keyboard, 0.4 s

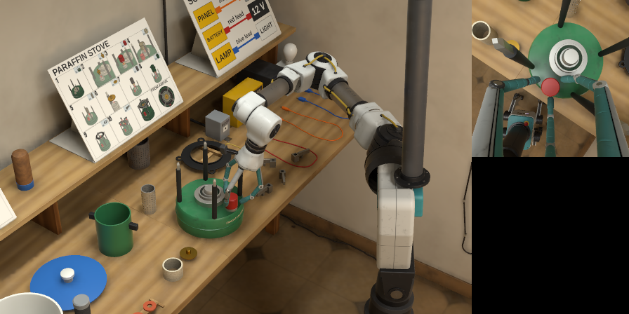R 14 1418 1712, -30 95 4, 48 12 87, 51, tips 0 -32 199, 28 16 199, -27 16 199. Base. Camera 1534, 1 59 80, 100 -2 0

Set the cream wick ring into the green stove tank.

> r15 s2 z2 middle 0 0 1
